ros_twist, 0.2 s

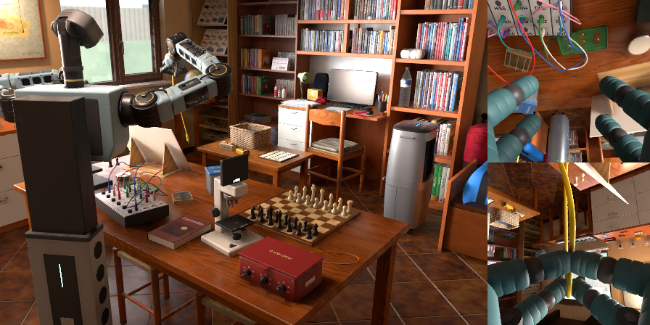R 593 -170 1336, 74 34 -58, -40 92 3, 0, tips 19 -4 110, 19 7 109, -19 7 129, -19 -7 129. L 445 134 1141, 33 -31 -89, 68 73 0, 47, tips 19 32 131, 19 -32 131, -19 -32 131, -19 32 131. Base. Camera -1318 -753 1538, 94 13 -30, 14 -99 0

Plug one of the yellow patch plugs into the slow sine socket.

right_twist: {linear: {x: -0.048, y: 0.226, z: 0.032}, angular: {x: 0.04, y: -0.15, z: 0.43}}
right_gripper: {position: 0.001}
right_thumb: {thumb_x: 0.000, thumb_y: 0.000, thumb_z: 0.000}
right_index: {index_x: 0.000, index_y: 0.000, index_z: 0.000}
right_middle: {middle_x: 0.000, middle_y: 0.000, middle_z: 0.000}
right_ring: {ring_x: 0.000, ring_y: 0.000, ring_z: 0.000}
left_twist: {linear: {x: 0.089, y: -0.125, z: -0.129}, angular: {x: -0.26, y: -0.31, z: -0.08}}
left_gripper: {position: 0.048}
left_thumb: {thumb_x: 0.000, thumb_y: 0.000, thumb_z: 0.000}
left_index: {index_x: 0.000, index_y: 0.000, index_z: 0.000}
left_middle: {middle_x: 0.000, middle_y: 0.000, middle_z: 0.000}
left_ring: {ring_x: 0.000, ring_y: 0.000, ring_z: 0.000}
cmd_vel: {linear: {x: 0.000, y: 0.000}, angular: {z: 0.00}}
